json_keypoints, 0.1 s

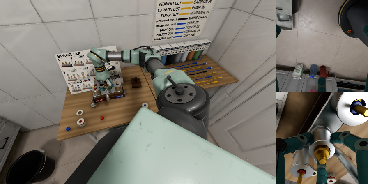R 520 -362 104, -4 3 -100, -79 62 5, 35, tips 0 -26 146, 22 12 146, -22 12 147. L 344 385 337, 0 0 -100, 0 -100 0, 142, tips 0 82 147, 71 -41 147, -71 -41 147. Base. Head -57 50. Camera 67 -64 652, 34 -54 -77, -84 -54 0
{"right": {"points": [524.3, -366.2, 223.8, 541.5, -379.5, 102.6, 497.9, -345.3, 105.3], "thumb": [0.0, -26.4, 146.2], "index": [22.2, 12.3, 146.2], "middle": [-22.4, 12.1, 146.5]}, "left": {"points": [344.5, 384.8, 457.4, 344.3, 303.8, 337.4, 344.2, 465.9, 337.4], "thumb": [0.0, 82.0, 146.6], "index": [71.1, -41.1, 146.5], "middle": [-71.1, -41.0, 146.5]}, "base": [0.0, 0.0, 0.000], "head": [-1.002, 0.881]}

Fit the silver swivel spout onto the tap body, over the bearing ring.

{"right": {"points": [524.4, -366.4, 224.5, 536.4, -375.6, 103.6, 502.7, -349.2, 105.8], "thumb": [0.0, -26.5, 146.2], "index": [22.7, 12.3, 146.2], "middle": [-22.4, 12.6, 146.6]}, "left": {"points": [344.7, 384.7, 457.4, 344.4, 303.8, 337.3, 344.3, 465.9, 337.5]}, "base": [0.1, 0.0, -0.001]}
